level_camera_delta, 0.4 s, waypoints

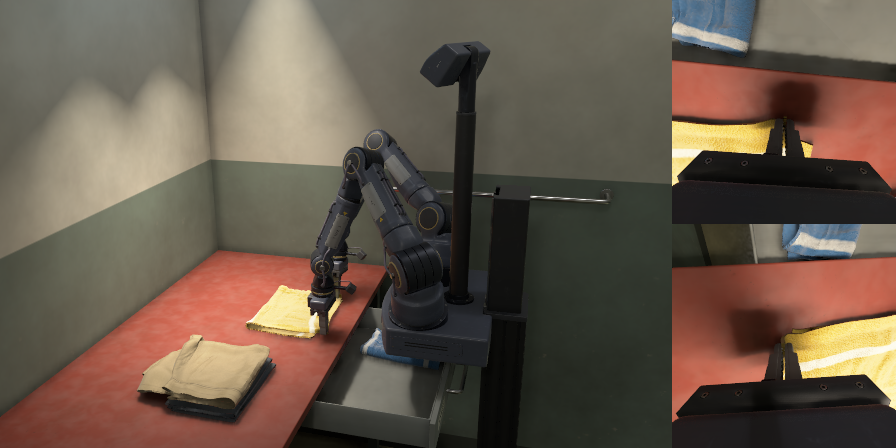R -14 932 2040, -4 98 -17, -28 -18 -94, 3. L -52 933 1787, 0 100 3, -28 3 -96, 4. Base. Camera 1768, -1 32 95, 100 2 0

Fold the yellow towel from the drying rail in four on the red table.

R492463500505500499498 L493461503498500500499
